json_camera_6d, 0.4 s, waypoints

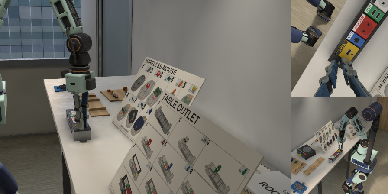R -225 92 1252, -2 96 27, 39 -24 89, 14. Base. Camera 502, 3 -96 -27
{"arm": {"position": [-0.225, 0.092, 1.252], "rotation": [-0.922, -0.117, 0.368, 0.386, -0.241, 0.891], "gripper": 0.014}, "base": [0.000, 0.000, 0.000]}

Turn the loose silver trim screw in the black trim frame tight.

{"arm": {"position": [-0.225, 0.092, 1.252], "rotation": [-0.868, 0.113, -0.483, -0.496, -0.248, 0.832], "gripper": 0.014}, "base": [0.000, 0.000, 0.000]}
